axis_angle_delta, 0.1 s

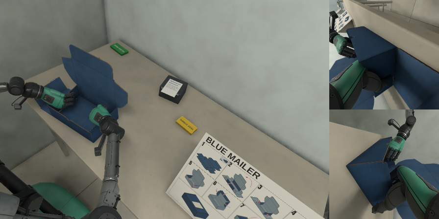R 492 -78 48, 61 23 -76, -16 97 17, 48, tips 16 -9 123, 20 54 126, 4 54 125, -13 55 121, -28 57 109. L 488 133 29, 83 7 -56, 7 97 24, 0, tips 15 -39 124, 21 -53 126, 4 -49 124, -12 -44 120, -27 -49 110. Base. Camera 136 -512 775, 59 25 -76, 52 -84 13

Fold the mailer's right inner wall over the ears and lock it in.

right position: 0.1 0.1 0.0; rotation: -0.68 0.37 -0.63 0.1; gripper: 4.5; thumb: 0.0 0.0 0.0; index: 0.2 -0.5 -0.2; middle: 0.0 0.0 0.0; ring: 0.0 0.0 0.0; little: 0.0 0.0 0.0
left position: 0.1 0.1 0.0; gripper: 0.0; thumb: -0.1 -2.9 -1.4; index: -0.2 2.0 -0.9; middle: 0.1 0.4 -0.2; ring: 0.1 0.3 -0.2; little: 0.0 0.0 0.0
base: 0.0 0.0 0.0
